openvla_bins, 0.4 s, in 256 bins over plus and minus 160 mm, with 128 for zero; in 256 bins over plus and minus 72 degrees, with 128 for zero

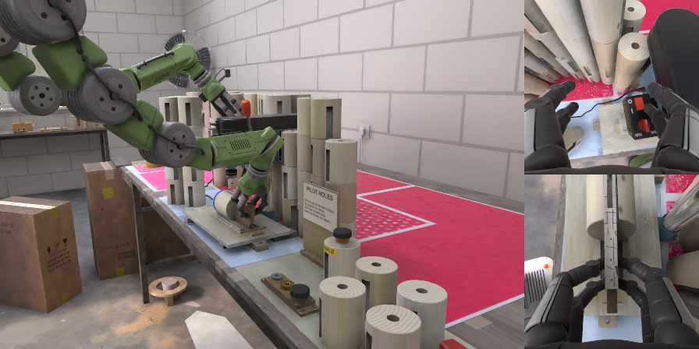R -46 109 1259, -23 75 62, 87 -13 48, 4, tips 18 -10 144, 18 10 144, -18 10 144, -18 -10 144. L -96 -207 1447, 63 69 37, 33 20 -92, 104, tips 18 60 146, 18 -60 147, -18 -60 146, -18 60 146. Base. Camera 466, -2 -98 -22

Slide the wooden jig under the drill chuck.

128 128 128 128 128 128 0 128 128 128 128 128 128 128 128 128 128 128 128 128 129 130 128 128 128 211 128 128 128 128 128 128 128 128 128 128 128 128 128 128 128
